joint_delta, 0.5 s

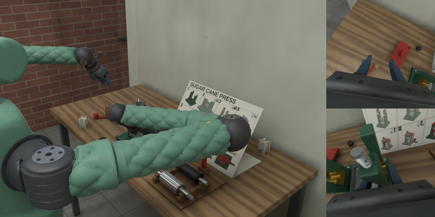R joints 91 33 -100 127 -142 99 109, 703 -49 85, 74 -19 -65, -25 -97 0, 42. L joints 111 62 -107 115 -108 65 55, 811 331 203, 57 -4 -82, -5 -100 1, 50. Torso joints 568. Base. Camera -270 -845 784, 73 54 -42, 60 -80 0

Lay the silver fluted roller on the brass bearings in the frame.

R538492497540542526531500 L507467507535515526467512 B500500500
